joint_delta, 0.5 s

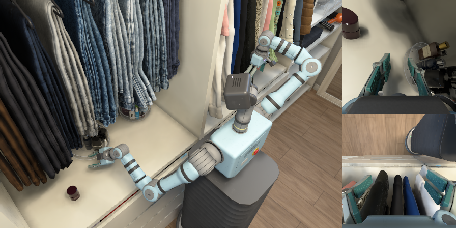R joints 27 135 113 140 -100 16, 198 -374 400, 0 0 -100, 0 100 0, 120. L joints 24 33 93 6 -74 71, 537 477 96, 64 42 -64, 76 -43 48, 44. Torso joints 402. Camera -326 766 1377, 48 -47 -74, -69 -72 2

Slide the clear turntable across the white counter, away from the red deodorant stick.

R499500499501500500500 L519418486389529552500
